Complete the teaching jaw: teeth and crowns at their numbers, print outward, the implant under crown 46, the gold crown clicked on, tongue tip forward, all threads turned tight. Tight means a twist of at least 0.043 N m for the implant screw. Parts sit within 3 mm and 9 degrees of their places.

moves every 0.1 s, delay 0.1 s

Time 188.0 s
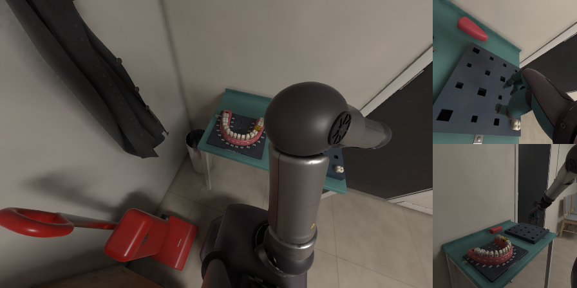C557 R618628332499600500556501583023t515520624i515574626m507543574r490540566l478539560e532536283

R545505448500482499500e554500506
R533517462500487500500e545507515
R520529476500492500500e536512520
R509533488
R503531494
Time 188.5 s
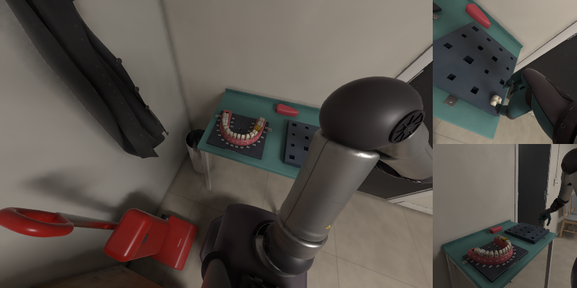C557 R635634313500600500534500594023t515520624i515574626m507543574r490540566l478539560e554535285

R501520497
R500510498
hold
hold
hold
hold
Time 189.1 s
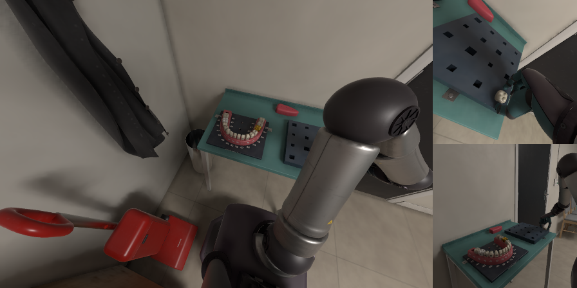C557 R636641312500600500534500594023t515520624i515574626m507543574r490540566l478539560e559538289

hold
hold
R499500500
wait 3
R500500499t500505500i500494500
R500501499
Rt500505500i500494500
R500501499t500504500i500494500
